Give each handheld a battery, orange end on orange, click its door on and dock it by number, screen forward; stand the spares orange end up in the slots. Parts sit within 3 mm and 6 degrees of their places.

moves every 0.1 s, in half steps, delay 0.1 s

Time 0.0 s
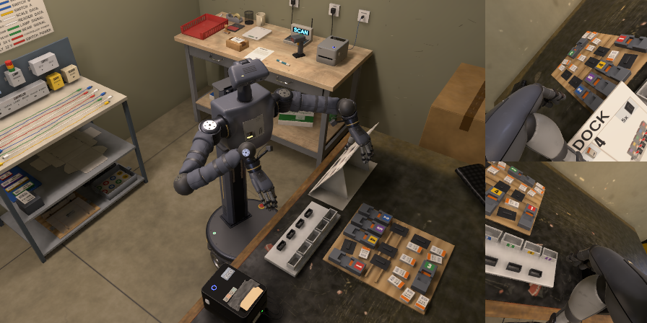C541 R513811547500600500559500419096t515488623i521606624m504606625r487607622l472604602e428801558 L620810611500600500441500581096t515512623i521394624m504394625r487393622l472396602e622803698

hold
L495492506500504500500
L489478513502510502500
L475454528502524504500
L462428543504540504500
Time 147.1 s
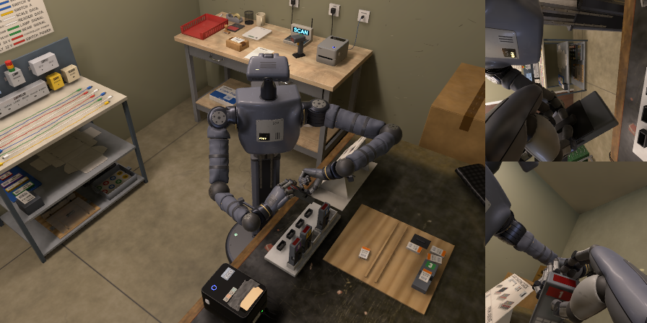C541 R538799547568537564536408515042t515518625i524575626m506575626r490540566l479539560e461828574 L551810554438570465544493410003t518467607i519442609m507455563r490457557l478458551e648772598

Rt500505500i500493500m500494500
Rt500505500i500493500m500494500
Rt500505500i500493500m500494500
Rt499500500i500493500m500494500
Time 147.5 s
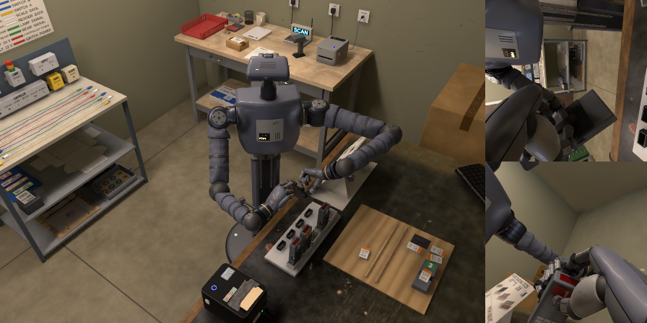C541 R539800547568537564536408515029t515523625i524567626m506567626r490540566l479539560e462829574 L551810554438570465544493410003t519467607i518443609m507455563r489457556l478458551e648772598

Ri500498499m500494499
Rt501516496i499492497m500494497r500500499l500500499
Rt503533489i498487495m499489494r500500497l500500497
Rt505543482i497481493m499484492l501500497
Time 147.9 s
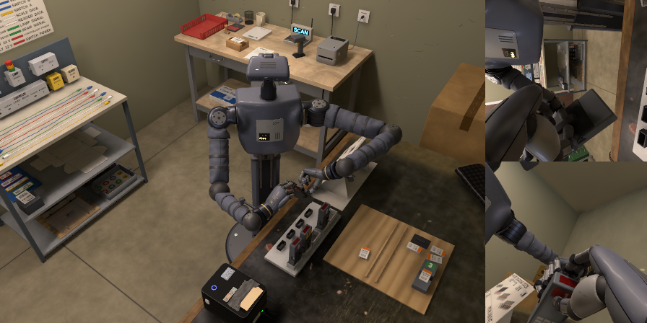C541 R539800547568537564536408515025t515523625i524563625m507563625r490540566l479539559e462829574 L551810554438570465544493410003t519467607i518443608m507455563r489457556l478458551e648772598

R500500500500500498500t505541483r500500497
Ri497480493m499483492r500500497l501501497
Rr500500497
Rr500500497l500500498
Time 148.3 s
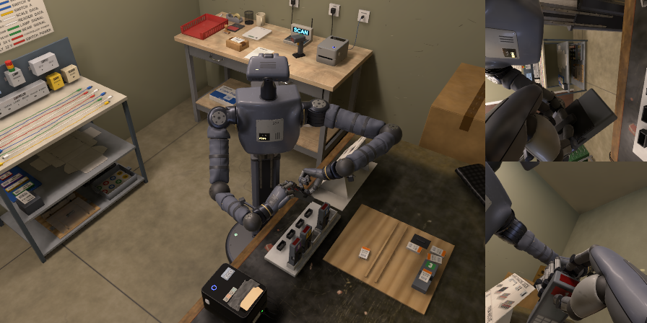C541 R539800547568537564536408515023t515525624i523564626m507563625r490540562l479539555e462829574 L552809554438570465544493410003t519467607i518443608m507455563r489457556l478458551e648772598

Ri498480492r500500497l500500498
hold
R500496502
Rr500501498l500501498
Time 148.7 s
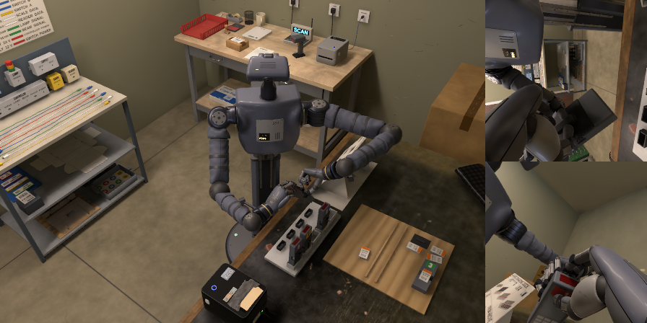C541 R539800547568537564536408515023t515525624i524563626m506563625r491540559l479540553e462829574 L552809554438570465544493410003t519467607i518443608m507455563r489457556l478458551e648772598

hold
hold
Rr499501499l500501499 L500502500498500500500t500491496i502509495
Lt500500499i500501500
L498502500t500502500i500499500
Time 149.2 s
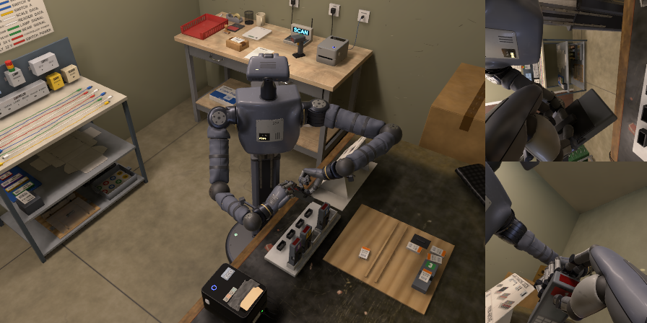C541 R539800548568537563536408515023t515525624i524563626m506563625r490541557l478541551e462829574 L552809554438570464544493410004t519467607i518443608m507455563r489457556l478458551e648772598

Rr500502499 L498502500500500502500t500503501i499497500
Lt500504501i499496500
R500496500 L500500502t499508500i498490500m500501503r500501502l500500501
R502486502502502500500 L504494504500500498500t499508500i499489500m500501506r500502506l501503503
